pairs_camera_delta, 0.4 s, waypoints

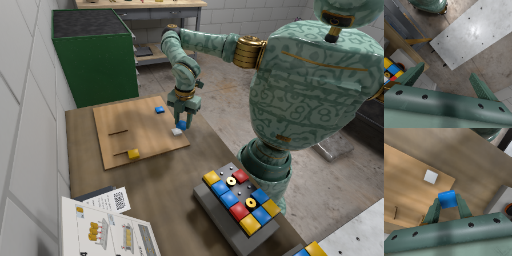R -35 -19 770, -8 77 64, 90 33 -28, 37. L 583 212 381, -7 74 67, 91 32 -26, 110. Base. Camera 625, 7 -74 -67

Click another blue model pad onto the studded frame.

R: position x=+92 y=+61 z=-97 rotation rx=+0.3 ry=-19.2 rz=-18.0 grip=-36 | L: position x=+0 y=+0 z=+0 rotation rx=+0.1 ry=+0.0 rz=+0.0 | base forward=+0 left=+0 turn_left=+0.0
